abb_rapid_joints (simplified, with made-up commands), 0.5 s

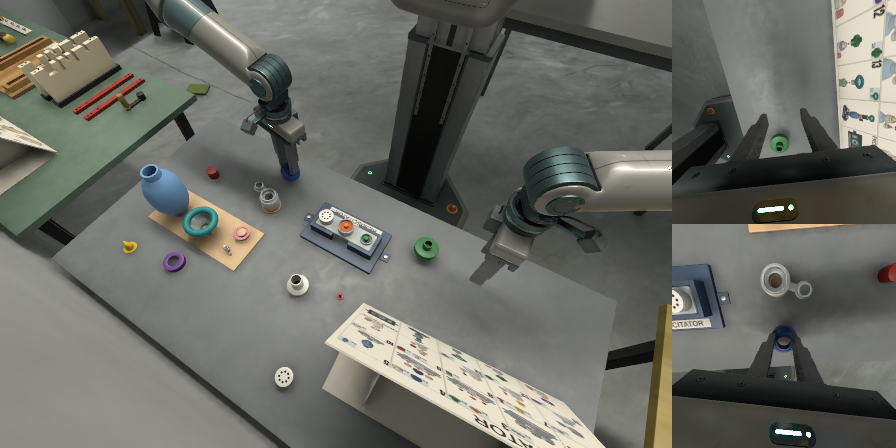R joints 73 47 -114 127 -123 69 -79, 404 -224 59, 0 0 -100, -22 -98 0, 33. L joints 62 59 -85 123 -113 82 -25, 459 302 122, 0 0 -100, 100 0 0, 60. Torso joints 763. Base. Camera 826 200 713, -43 -29 -86, -52 85 -2
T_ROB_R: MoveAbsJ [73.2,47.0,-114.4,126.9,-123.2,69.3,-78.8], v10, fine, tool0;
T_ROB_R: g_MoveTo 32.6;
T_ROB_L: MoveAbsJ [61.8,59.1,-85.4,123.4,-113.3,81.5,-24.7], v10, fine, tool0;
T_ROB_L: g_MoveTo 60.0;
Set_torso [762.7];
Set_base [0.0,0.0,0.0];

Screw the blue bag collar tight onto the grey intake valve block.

T_ROB_R: MoveAbsJ [81.1,33.3,-112.3,124.5,-112.5,72.5,-93.1], v300, fine, tool0;
T_ROB_R: g_MoveTo 23.0;
T_ROB_L: MoveAbsJ [61.8,59.2,-85.3,123.5,-113.2,81.6,-24.6], v10, fine, tool0;
Set_base [0.0,-0.1,0.0];
